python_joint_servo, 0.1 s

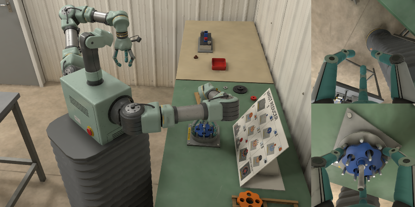R joints 91 37 -110 99 -117 83 -2, 500 -199 911, 0 0 -100, -76 -65 0, 105, tips 0 -60 147, 52 30 147, -53 30 146. L joints 142 52 -118 125 -90 104 -46, 355 251 1195, 0 0 -100, 23 -97 0, 45, tips 0 31 147, 27 -15 147, -27 -15 147. Torso joints 425. Base. Camera -473 -949 1965, 53 61 -59, 74 -67 -4
right.servo_j([1.586, 0.653, -1.928, 1.733, -2.038, 1.451, -0.033])
right.gripper.move(0.105)
right.move_thumb(0.000, -0.060, 0.147)
right.move_index(0.052, 0.030, 0.147)
right.move_middle(-0.053, 0.030, 0.146)
left.servo_j([2.478, 0.913, -2.063, 2.175, -1.571, 1.819, -0.807])
left.gripper.move(0.045)
left.move_thumb(0.000, 0.031, 0.147)
left.move_index(0.027, -0.015, 0.147)
left.move_middle(-0.027, -0.015, 0.147)
torso.move(0.425)
base.move(0.000, 0.000, 0.000)

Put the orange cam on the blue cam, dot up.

right.servo_j([1.599, 0.656, -1.926, 1.739, -2.032, 1.461, -0.037])
right.move_thumb(0.000, -0.061, 0.146)
right.move_middle(-0.052, 0.030, 0.146)
left.move_index(0.027, -0.016, 0.147)
